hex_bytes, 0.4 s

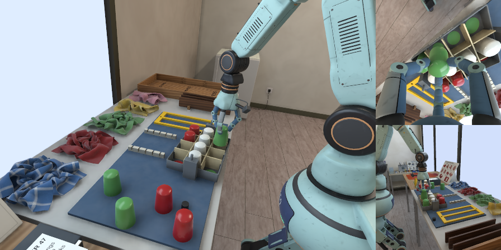R 164 391 728, 0 100 0, -100 0 -10, 38, tips 0 -27 146, 24 13 146, -23 14 146. Base. Camera 1331, 4 47 88, 100 -8 0

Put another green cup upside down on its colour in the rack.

8067F5952800800800D648008008008008008007EF7F980A800800800
